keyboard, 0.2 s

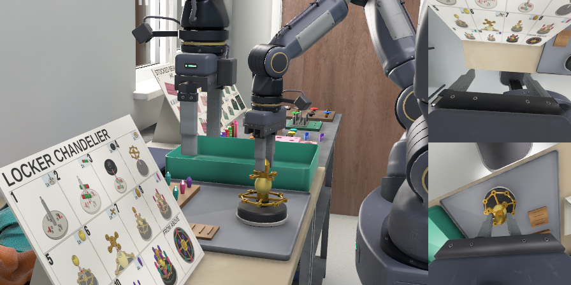R 117 329 1248, 0 100 0, -51 0 -86, 31. L -13 180 824, 0 100 0, 27 0 96, 110. Base. Camera 461, 0 22 98, 100 -2 0

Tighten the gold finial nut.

R> f1 w1 q10 x31
